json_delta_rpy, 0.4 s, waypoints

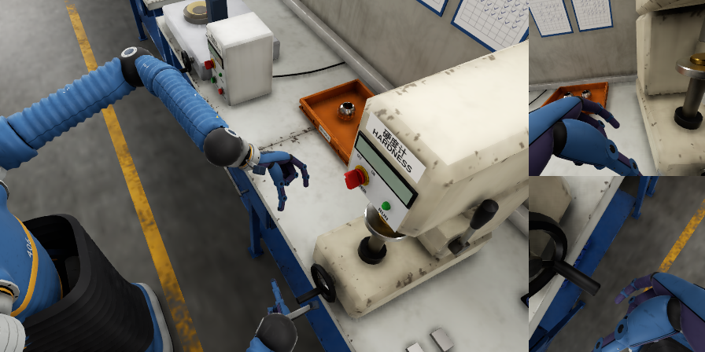R 659 -364 12, 28 83 -48, 0 -50 -86, 57, tips 15 -8 143, 15 92 142, 6 34 80, -9 31 71. L 777 -211 237, 21 -53 -82, -94 -35 -1, 56, tips 15 8 141, 15 -91 142, 7 -35 81, -9 -32 70. Camera 473 -651 1020, 27 54 -80, 89 -45 0

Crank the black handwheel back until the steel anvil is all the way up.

{"right": {"position": {"x": -29.5, "y": -31.7, "z": 18.4}, "rotation": {"roll": 0.1, "pitch": 0.3, "yaw": 0.3}, "grip": 0.53, "thumb": {"thumb_x": 0.0, "thumb_y": -3.7, "thumb_z": 0.0}, "index": {"index_x": 0.0, "index_y": 1.8, "index_z": -0.1}, "middle": {"middle_x": 0.5, "middle_y": -0.1, "middle_z": 0.0}, "ring": {"ring_x": -0.1, "ring_y": -0.3, "ring_z": -0.2}}, "left": {"position": {"x": 0.5, "y": -0.3, "z": -0.5}, "thumb": {"thumb_x": 0.1, "thumb_y": -0.6, "thumb_z": 0.2}, "index": {"index_x": -0.1, "index_y": -0.1, "index_z": -0.3}, "middle": {"middle_x": 0.0, "middle_y": 0.0, "middle_z": 0.1}, "ring": {"ring_x": 0.0, "ring_y": 0.1, "ring_z": 0.4}}}
